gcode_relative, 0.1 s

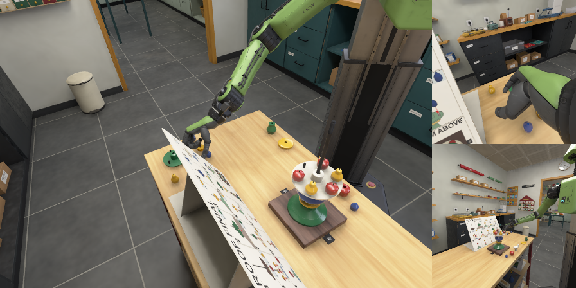R 464 -578 831, 66 7 -75, 11 -99 0, 25, tips 15 19 124, 15 75 125, 6 43 74, -10 40 66. Camera 975 -286 1403, -68 -28 -67, -31 95 -8

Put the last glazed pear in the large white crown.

G91 G1 X2.0 Y-11.0 Z-5.4 A0.1 B-0.6 C-0.6 S25.2
